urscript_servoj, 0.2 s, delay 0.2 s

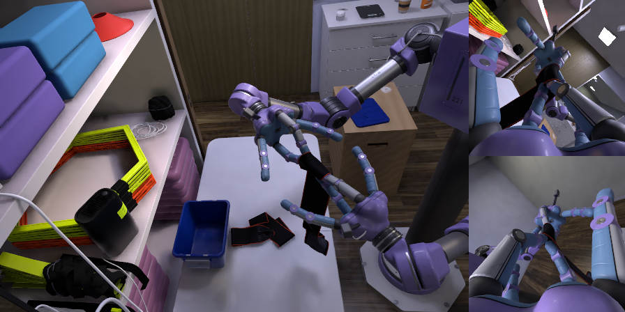R joints 54 15 72 140 -123 164, 689 -126 562, 0 99 -14, 7 -14 -99, 0, tips 0 -12 175, 124 0 174, 0 8 173, -116 0 177. L joints 44 -6 74 124 -101 157, 689 -59 533, 0 -98 18, 15 17 97, 0, tips 0 9 183, 115 0 177, 0 -8 183, -116 0 177. Camera 1078 303 1140, -30 -66 -69, -83 54 -15
servoj([0.9373, 0.2547, 1.2591, 2.4395, -2.1391, 2.8666]) # right
rq_move(254) # right
set_thumb([0.000, -0.012, 0.175]) # right
set_index([0.124, 0.000, 0.174]) # right
set_middle([0.000, 0.008, 0.173]) # right
set_ring([-0.116, 0.000, 0.177]) # right
servoj([0.7630, -0.1055, 1.2869, 2.1662, -1.7542, 2.7371]) # left
rq_move(255) # left
set_thumb([0.000, 0.009, 0.183]) # left
set_index([0.115, 0.000, 0.177]) # left
set_middle([0.000, -0.008, 0.183]) # left
set_ring([-0.116, 0.000, 0.177]) # left

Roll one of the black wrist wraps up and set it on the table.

set_thumb([0.000, -0.013, 0.176]) # right
set_index([0.129, 0.000, 0.171]) # right
set_middle([0.000, 0.009, 0.174]) # right
set_thumb([0.000, -0.006, 0.175]) # left
set_middle([0.000, 0.010, 0.174]) # left
